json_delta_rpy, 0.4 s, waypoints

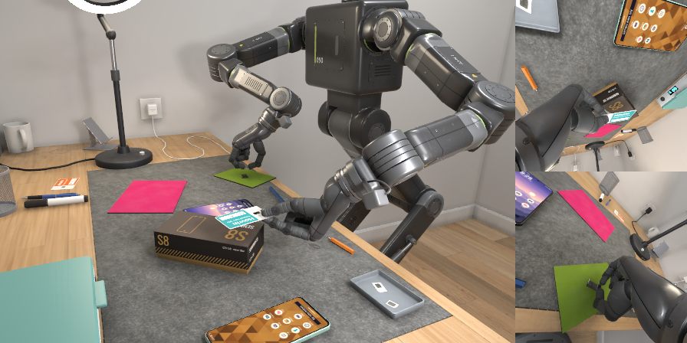R 362 39 20, 1 -9 -100, 96 -29 4, 2, tips 17 34 107, 19 57 108, 7 45 66, -10 41 59, -21 41 54. L 497 472 90, 78 -62 -5, 10 4 99, 0, tips 16 -42 124, 17 -52 125, 6 -45 63, -10 -43 56, -22 -41 51. Camera 765 1015 377, -39 -86 -32, -91 41 1

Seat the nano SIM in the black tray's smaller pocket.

{"right": {"position": {"x": 1.8, "y": 2.3, "z": -2.8}, "rotation": {"roll": 0.3, "pitch": 0.9, "yaw": -0.5}, "grip": 0.00, "thumb": {"thumb_x": 0.4, "thumb_y": 3.6, "thumb_z": -1.9}, "index": {"index_x": 0.2, "index_y": -2.4, "index_z": -1.2}, "middle": {"middle_x": -0.1, "middle_y": -1.0, "middle_z": 0.8}, "ring": {"ring_x": -0.1, "ring_y": 0.2, "ring_z": -0.3}, "little": {"little_x": 0.3, "little_y": 0.0, "little_z": 0.0}}, "left": {"position": {"x": 0.1, "y": 0.7, "z": 0.6}, "grip": 0.01, "thumb": {"thumb_x": -0.5, "thumb_y": -17.0, "thumb_z": -7.0}, "index": {"index_x": 2.7, "index_y": 19.2, "index_z": -9.1}, "middle": {"middle_x": 0.0, "middle_y": -0.2, "middle_z": 0.7}, "ring": {"ring_x": 0.5, "ring_y": 1.4, "ring_z": 1.2}, "little": {"little_x": 0.3, "little_y": 0.0, "little_z": 0.0}}}
